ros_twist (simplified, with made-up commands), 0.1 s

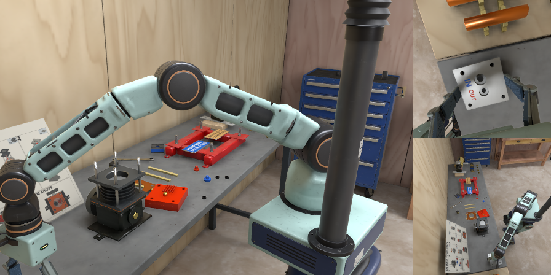R 362 547 18, 1 0 -100, 96 27 1, 112. Base. Camera -294 757 605, 62 -70 -34, -74 -67 2

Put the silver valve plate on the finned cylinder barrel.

twist: {linear: {x: 0.040, y: -0.124, z: 0.148}, angular: {x: 0.00, y: 0.00, z: 0.00}}
gripper: {position: 0.100}
cmd_vel: {linear: {x: 0.000, y: 0.000}, angular: {z: 0.00}}
